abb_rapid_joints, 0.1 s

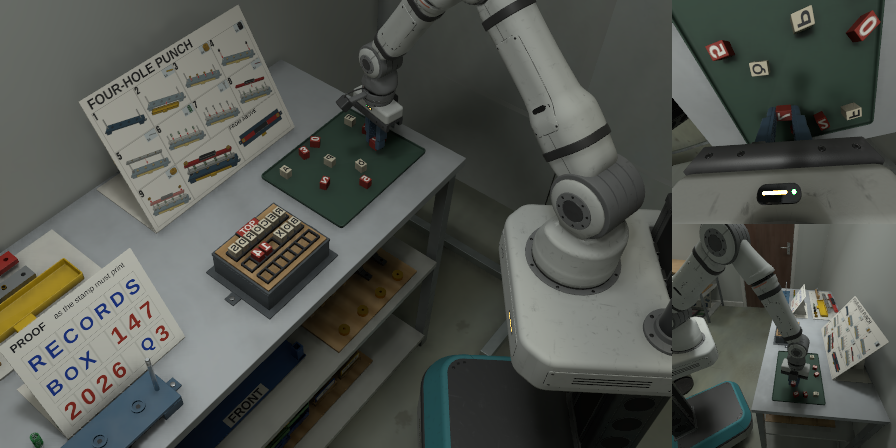R joints 48 44 106 0 30 90, 410 -393 798, 0 -1 -100, 67 -75 1, 21. Torso joints 490. Base. Camera 440 863 1948, 3 -66 -75, -100 -5 1
MoveAbsJ [48.2,44.0,105.6,-0.3,30.0,90.3], vmax, fine, tool0;
g_MoveTo 20.8;
Set_torso [489.7];
Set_base [0.0,0.0,0.0];

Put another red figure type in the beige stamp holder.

MoveAbsJ [47.4,39.8,106.0,-0.6,33.9,88.7], vmax, fine, tool0;
g_MoveTo 0.0;
Set_base [-0.3,0.0,0.0];
